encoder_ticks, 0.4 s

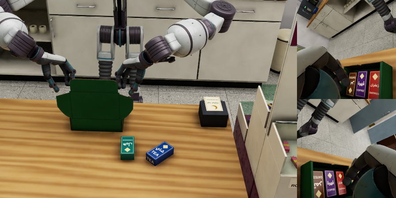R joints 79 47 -66 86 115 -85 -112, 688 -185 231, 24 29 -93, -76 65 0, 40, tips 21 28 153, 30 88 154, 6 88 154. L joints 85 41 -75 87 116 -77 -107, 690 91 227, 24 -29 -93, 76 65 -1, 40, tips 21 -28 153, 29 -88 154, 6 -88 155. Torso joints 539. Base. Camera 2080 186 1152, -82 0 -58, -2 100 2
2951,2577,1297,3028,3351,1079,776,40,21,28,153,30,88,154,6,88,154,3016,2511,1190,3035,3372,1169,831,40,21,-28,153,29,-88,154,6,-88,155,539,0,0,2048

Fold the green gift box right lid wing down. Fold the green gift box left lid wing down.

2923,2558,1298,3000,3331,1108,762,40,22,27,153,30,88,154,6,89,154,2988,2490,1190,3006,3349,1198,821,40,21,-28,153,29,-89,154,6,-88,154,539,0,0,2048
